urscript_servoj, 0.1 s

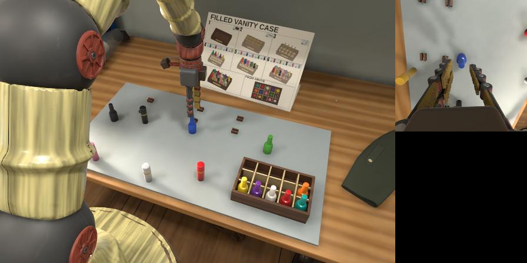R joints -12 34 32 75 0 39 85, 663 132 126, 0 0 -100, -96 -28 0, 37. Torso joints 315. Base. Camera -22 -247 820, 61 32 -72, 45 -89 -1
servoj([-0.2028, 0.5984, 0.5577, 1.3063, 0.0041, 0.6721, 1.4913])
rq_move(184)
set_torso([0.315])
set_base([0.000, 0.000, 0.0000])

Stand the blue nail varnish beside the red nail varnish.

servoj([-0.2034, 0.6248, 0.5665, 1.2947, 0.0041, 0.6488, 1.4917])
set_base([0.000, 0.000, 0.0002])
